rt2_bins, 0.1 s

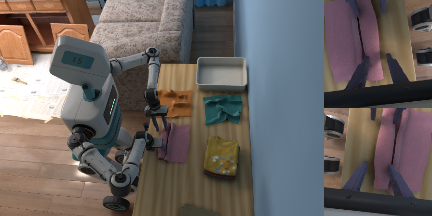R 370 -68 29, 17 27 -95, 98 -1 18, 56. L 370 67 29, 17 -28 -95, -98 1 -17, 46. Base. Camera 666 -845 1493, -17 58 -79, 98 14 -11

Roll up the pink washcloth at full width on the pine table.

0 128 128 127 128 128 128 143 128 128 128 128 128 128 164 128 128 128
